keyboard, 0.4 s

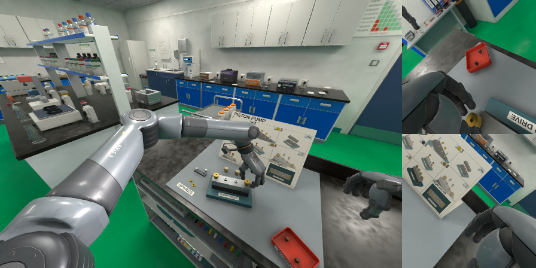R 444 359 223, 0 100 0, 40 0 92, 57, tips 17 10 124, 27 83 125, 6 84 125, -16 84 121. L 202 468 386, -6 100 8, -72 -9 69, 28, tips 17 -24 124, 26 -69 125, 6 -69 125, -13 -40 66. Base. Camera 584, 0 52 85, 100 0 0

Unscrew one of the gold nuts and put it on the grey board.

L> a2 f1 w1 i1 e47 x1
